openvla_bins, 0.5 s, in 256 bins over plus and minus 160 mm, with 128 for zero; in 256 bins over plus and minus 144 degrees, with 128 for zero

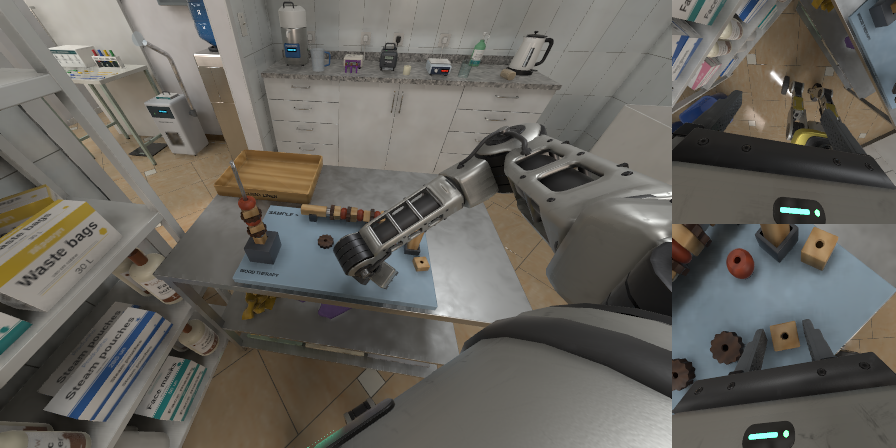R 112 119 579, 38 31 87, 70 51 -49, 51. L -358 61 113, 0 69 73, 90 -32 30, 110. Head -26 47. Camera 545, 0 -69 -73

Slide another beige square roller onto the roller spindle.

128 128 128 128 128 128 66 128 128 128 128 128 128 255 128 128
